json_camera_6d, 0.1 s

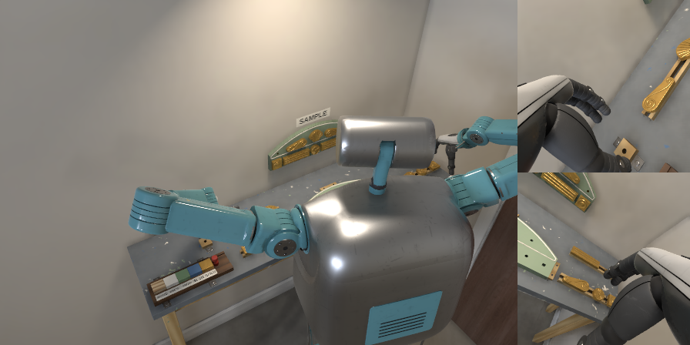R 641 -40 1408, 4 76 65, -23 -63 74, 96, tips 15 -12 123, 21 106 124, 4 106 125. L -148 163 1355, 4 76 65, 18 63 -75, 59, tips 15 -9 124, 24 -84 125, 6 -84 125. Base. Camera 1151, -4 -76 -65
{"right": {"position": [0.641, -0.040, 1.408], "rotation": [-0.973, 0.179, -0.143, -0.225, -0.628, 0.745], "gripper": 0.096, "thumb": [0.015, -0.012, 0.123], "index": [0.021, 0.106, 0.124], "middle": [0.004, 0.106, 0.125]}, "left": {"position": [-0.148, 0.163, 1.355], "rotation": [0.982, -0.152, 0.111, 0.183, 0.633, -0.753], "gripper": 0.059, "thumb": [0.015, -0.009, 0.124], "index": [0.024, -0.084, 0.125], "middle": [0.006, -0.084, 0.125]}, "base": [0.000, 0.000, 0.000]}

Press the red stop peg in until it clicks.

{"done": true}
